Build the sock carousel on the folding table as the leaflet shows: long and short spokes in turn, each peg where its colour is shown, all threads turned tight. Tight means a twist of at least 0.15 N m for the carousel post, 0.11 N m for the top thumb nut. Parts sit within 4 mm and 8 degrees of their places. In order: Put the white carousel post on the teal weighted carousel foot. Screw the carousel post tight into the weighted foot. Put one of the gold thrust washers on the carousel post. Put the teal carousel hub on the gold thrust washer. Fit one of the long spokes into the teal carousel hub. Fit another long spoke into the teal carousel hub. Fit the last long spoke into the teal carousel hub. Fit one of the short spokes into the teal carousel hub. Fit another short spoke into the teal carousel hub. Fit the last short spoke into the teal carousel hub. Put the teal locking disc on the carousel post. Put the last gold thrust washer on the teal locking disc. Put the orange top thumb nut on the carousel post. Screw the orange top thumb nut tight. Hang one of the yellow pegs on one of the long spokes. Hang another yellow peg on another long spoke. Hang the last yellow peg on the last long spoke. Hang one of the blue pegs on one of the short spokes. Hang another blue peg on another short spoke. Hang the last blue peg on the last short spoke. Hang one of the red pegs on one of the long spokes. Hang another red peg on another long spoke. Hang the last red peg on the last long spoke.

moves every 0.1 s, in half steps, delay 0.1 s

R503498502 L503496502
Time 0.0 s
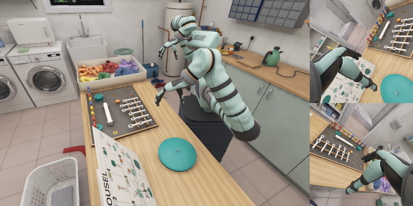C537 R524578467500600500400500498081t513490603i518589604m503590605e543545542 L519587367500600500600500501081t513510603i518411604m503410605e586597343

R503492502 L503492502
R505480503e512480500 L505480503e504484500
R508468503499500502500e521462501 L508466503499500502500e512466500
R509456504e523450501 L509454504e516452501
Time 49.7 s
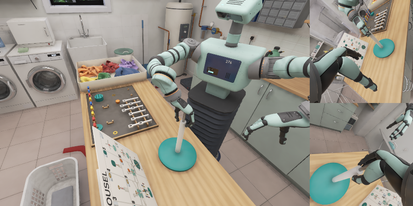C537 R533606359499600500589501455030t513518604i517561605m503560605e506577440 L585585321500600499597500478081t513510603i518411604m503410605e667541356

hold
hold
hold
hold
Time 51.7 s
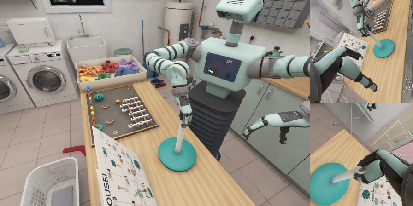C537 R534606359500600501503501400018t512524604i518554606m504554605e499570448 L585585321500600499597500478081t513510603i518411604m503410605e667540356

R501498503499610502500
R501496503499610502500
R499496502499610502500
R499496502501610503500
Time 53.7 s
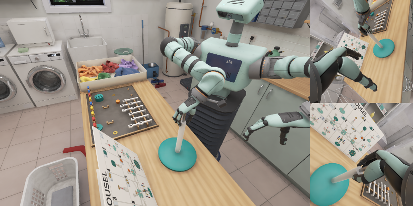C537 R534606359500600501408500460024t512520604i518557606m503556605e520552431 L585585321500600499597500478081t513510603i518411604m503410605e666540356

R500496504499392497500i500503500
R500496504499392497500m501501500
R500498504498392499500
R500500504499392497500
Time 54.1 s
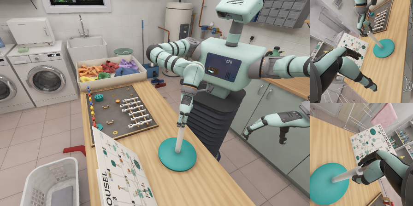C537 R534606359499600501468501405031t512518604i518561606m503561605e503563443 L585585321500600499597500478081t513510603i518411604m503410605e667540356

R498500504501392498500
R498498504501392498500
R501498503500392496500
R501498503500392496500
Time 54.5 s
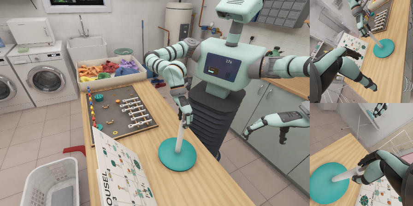C537 R533606359498600501548502412031t512518604i518561606m504561605e499574448 L585585322500600499597500478081t513510603i518411604m503410605e667540356

R501498503501392498500
R501498503500398500500
R503496504498438499500
R504496506500478500500
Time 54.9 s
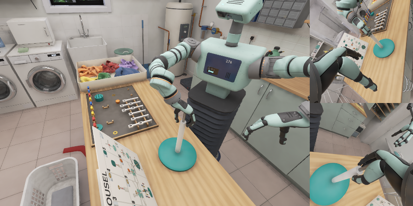C537 R534606359500600500596499471031t512518604i518561606m504561605e512575435 L585585321500600499597500478081t513510603i518411604m503410605e667540356

hold
hold
hold
hold
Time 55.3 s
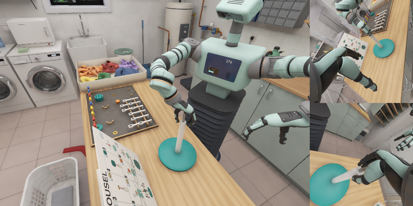C537 R533606360500600500596500473031t512518604i518561606m504561605e513575434 L585585322500600499597500478081t513510603i518411604m503410605e667540356

R502498501500502500500t500505500i500493500m500495500
R500498500
R499498502500502500500t500505500i500493499m500495500
Rt500504500i500495499m500495500
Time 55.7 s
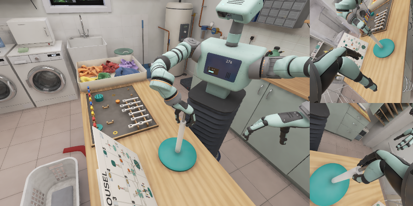C537 R533606359500600500596500472022t512521605i518556606m504557605e513575434 L585585321500600499597500478081t513510603i518411604m503410605e667540356

R500496504499502502500t500499500i500498499m500495500
R500496504499504502500t500499500m500495500
R500498504500510500500t501505499i500496499m500499499
R499498506500522500500t501513497i499492498m500498498
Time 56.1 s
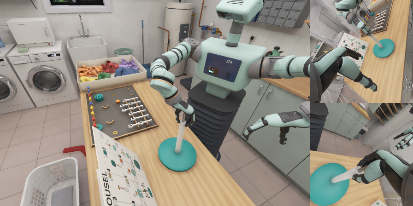C537 R534606359499600500595501468021t512520605i518555605m504553606e512575435 L585585321500600499597500478081t513510603i518411604m503410605e667540356

R497498505500556500500t502519495i499489497m500496498
R498498504500590500500t502519494i499488496m500494497
R500496504498606499500m500494498
R501496503497610501500
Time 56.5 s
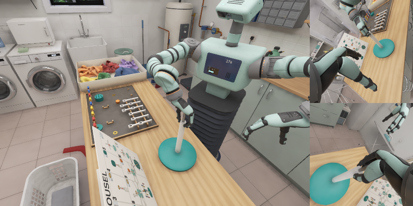C537 R533606359499600502568502427018t512523604i518554605m503553605e504577442 L585585322500600499597500478081t513510603i518411604m503410605e667540356

R501496503497608501500t503517495i499487496e480464521
R501498503498608499500
R501496503498608499500
R501496503497610501500
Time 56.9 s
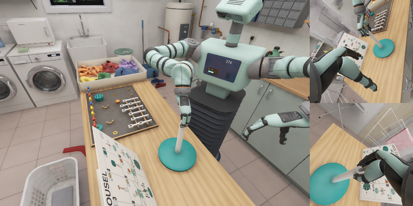C537 R534606359500600501492501400017t512523604i518554605m503553605e499569448 L585585321500600499597500478081t513510603i518411604m503410605e667541356

R502496501499610502500
R499496502499608502500
R499496502501608503500
R501496503501610503500
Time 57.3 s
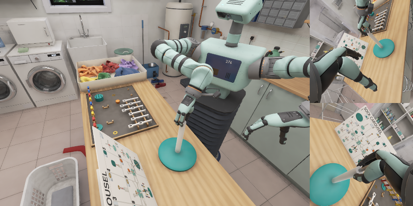C537 R533606359501600500421501438017t511523604i518554605m503553605e509557439 L585585322500600499597500478081t513510603i518411604m503410605e667541356

R499496502501610503500
R499496502501602503500
R501494503499562502500
R501494503499522502500
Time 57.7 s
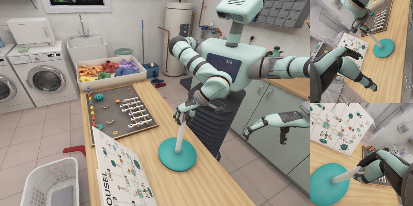C537 R533606359500600500401500510018t511523604i518554605m503553605e530550427 L585585321500600499597500478081t513510603i518411604m503410605e666541356

Rt505518494i499488496
hold
Rt504514496i499491497m500495498
R501496503500498500500t501505499i500497499m500498499
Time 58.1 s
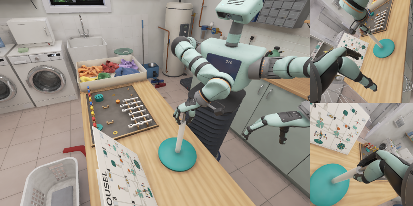C537 R533606359500600500401500514018t511523604i517554605m503553605e533549426 L585585322500600499597500478081t513510603i518411604m503410605e666541356

R501496503500494500500t499499500i501500500m500501500
R501496503500486500500t500499500i500501500m500501500
R501496503500474500500t500498500i500501500m500502500
R501498503503442499500t500498500i500502500m500502500
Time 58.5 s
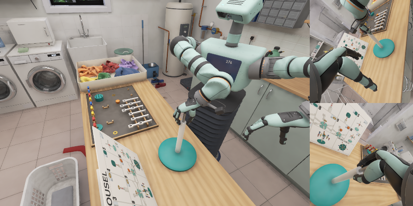C537 R533606359499600500400499506021t511521604i518556606m503555606e532549426 L585585321500600499597500478081t513510603i518411604m503410605e666541356

R500498504503410499500t500495500i500505500m500506500
R499498506501396498500t501497500m501506500
R499496506499392497500m501504500
R500496504499392497500t502500500
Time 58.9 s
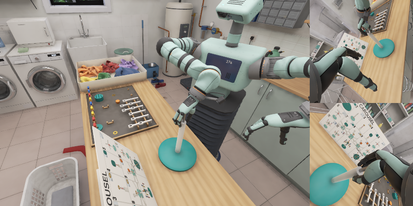C537 R534606359500600501425500434031t511518604i518560606m503561606e511555437 L585585321500600499597500478081t513510603i518411604m503410605e666541356

R500498504499392497500
R501498503501392498500
R499498502500392500500
R498498504499392497500m500499500
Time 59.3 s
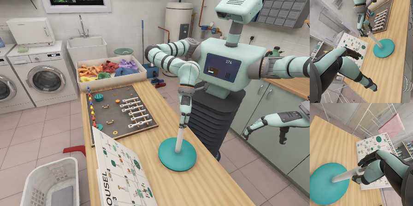C537 R534606359498600501497501400031t513518604i518561606m504561606e500568447 L585585321500600499597500478081t513510603i518411604m503410605e667541356

R498498504500392496500
R498498504499392497500
R500498504501392498500
R501498503501392498500
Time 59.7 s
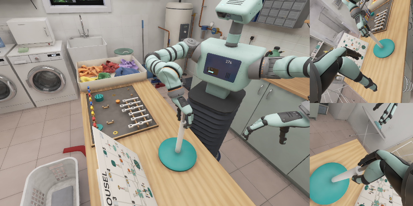C537 R533606359499600501564501423030t513518604i518561606m504560606e500575446 L585585322500600499597500478081t513510603i518411604m503410605e667541356

R503498504501398498500
R503498504501436498500
R503496504500478500500
hold
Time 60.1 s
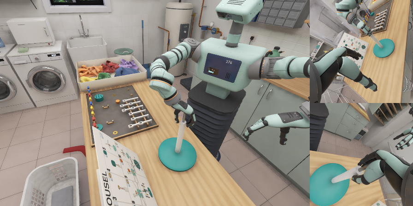C537 R534606359500600500596500473030t513518604i518561606m504560606e513575434 L585585321500600499597500478081t513510603i518411604m503410605e667541356

hold
hold
hold
Rt500505500i500493500m500494500
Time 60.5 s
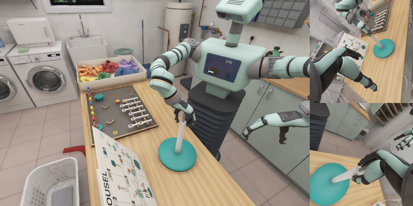C537 R533606359500600500596500472030t513518604i518561606m504560606e513575434 L585585322500600499597500478081t513510603i518411604m503410605e667541356

R503500504
Rt500505500i500493499m500494499
R499498506500502500500t500499500i500493499m500494499
Rt500499500i500498500m500494500
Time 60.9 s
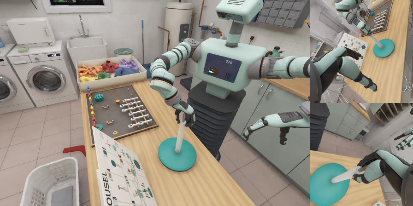C537 R534606359500600501596500472021t512521605i518555606m504554605e512575434 L585585321500600499597500478081t513510603i518411604m503410605e667541356

R498496504500504500500t501504499i500497499m500499499
R498496504500510500500t501512498i499493498m500498499
R497498505498522499500t502518495i499489496m500497497
R497498505499556502500t502516496m500496498
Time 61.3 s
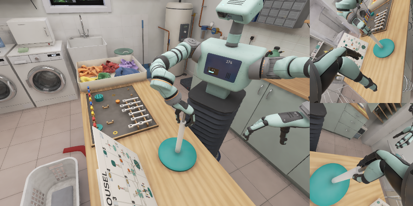C537 R534606359500600501594501466019t512522604i518554606m504553605e512575435 L585585321500600499597500478081t513510603i518411604m503410605e667541356

R498498504499590502500t502516495i499488496m500494498
R500496504498606499500t502517495i499486496
R500496504498608499500
R501498503498608499500
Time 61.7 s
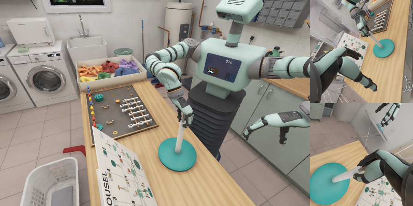C537 R534606359499600501552501414018t512523604i517555606m503553605e501575446 L585585322500600499597500478081t513510603i518411604m503410605e667541356

R501498503498610499500t503517495i500486495e500454500
R501498503497608501500
R501498503499610502500
R501496503499610502500
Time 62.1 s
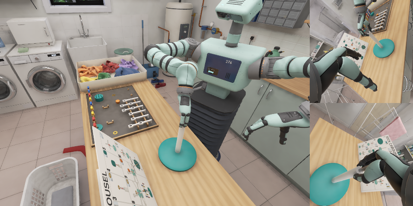C537 R534607359500600501462501407017t511523604i519554606m503553605e502562444 L585585321500600499597500478081t513510603i518411604m503410605e667541356

R501496503499610502500
R499496502499610502500
R499496502499610502500
R501496503501610503500
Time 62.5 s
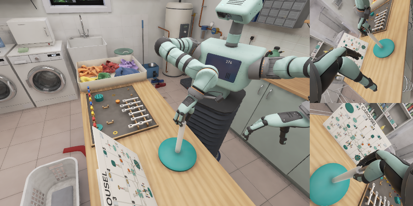C537 R533607359501600500406501466017t511523604i519553605m503553605e519551432 L585585322500600499597500478081t513510603i518411604m503410605e666541356

R501496503501602503500
R501494503499562502500
R501494503499522502500
Rt505518495
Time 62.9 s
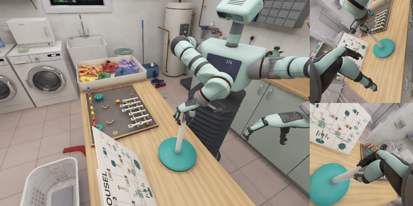C537 R533607359500600500401500513017t511523604i519554605m503553605e532549426 L585585321500600499597500478081t513510603i518411604m503410605e666541356

hold
Rt504513496i499490497m500495498
R501496503500498500500t501505499i499497499m500499499
R501496503500496500500t499500500i500501500m500501500
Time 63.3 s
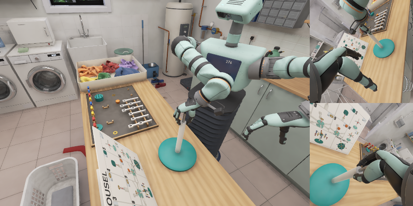C537 R533607359500600500401500513018t511523604i519554606m503553605e533549426 L585585321500600499597500478081t513510603i518411604m503410605e667541356

R501496503500488500500t499499500i500501500m500502500
R501496503500474500500t500498500i500501500m500502500
R500498504500442500500t500498500i500502500m500502500
R500498504500410500500t500495500i500505500m500506500
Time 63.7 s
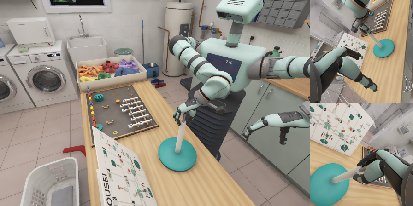C537 R534606359500600500400500497022t511521605i519556606m503556606e530549427 L585585321500600499597500478081t513510603i518411604m503410605e666541356

R500498504500394500500t501497500m501505500
R500498504501392498500
R500498504501392498500i499501500
R498498504499392497500t501500500
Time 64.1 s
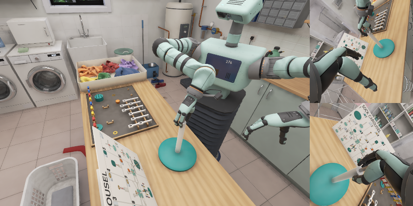C537 R534606359499600501440500420030t512518604i518561606m504561606e507558440 L585585322500600499597500478081t513510603i518411604m503410605e667541356

R498498504499392497500
R498498504501392498500
R500498504501392498500
R498498504499392497500
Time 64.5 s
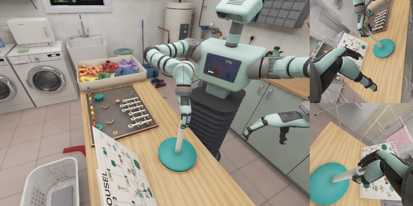C537 R534606359499600502508502400030t512518604i518561606m504561606e499567447 L585585321500600499597500478081t513510603i518411604m503410605e667541356

R498498504499392497500
R501500503501392498500
R501498503501392498500
R501498503501398498500
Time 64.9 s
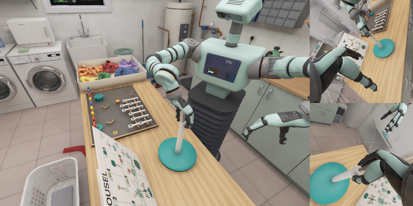C537 R533606359499600500579501438030t512518604i518561606m504561606e503576444 L585585322500600499597500478081t513510603i518411604m503410605e667541356

R503498504501436498500
hold
hold
R498496508500500500500
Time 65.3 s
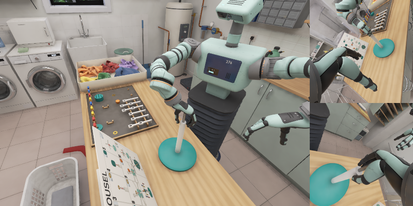C537 R534606359500600500596500472030t512518604i518561606m504561606e512575434 L585585321500600499597500478081t513510603i518411604m503410605e667541356

hold
R501498503t500503500i500495500m500497500
Rt500505500i500493500m500494500
R501498503t500505500i500493500
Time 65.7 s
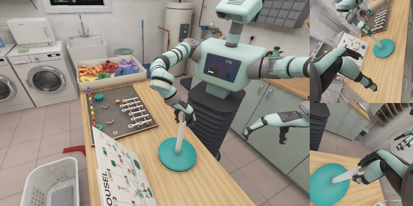C537 R534606359500600500596500473025t512520605i518557606m504558606e513574434 L585585321500600499597500478081t513510603i518411604m503410605e667541356

R500498504499502502500t500505500i500493500m500494500
Rt500499500i500498499m500494500
R499498506500502500500t500499500m500494500
R498498504500504500500t501505499i500493498m500499499
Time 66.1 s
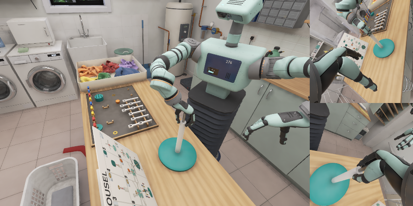C537 R534606359499600500596501471021t512520605i518555606m504553606e512575435 L585585321500600499597500478081t513510603i518411604m503410605e667541356

R498498504500510500500t501512497i500489497m500497497
R499498506500522500500t502518495i499485496m500495497
R497496505500556500500t502519494i499485495m500493497
R498496504500590500500m500494498
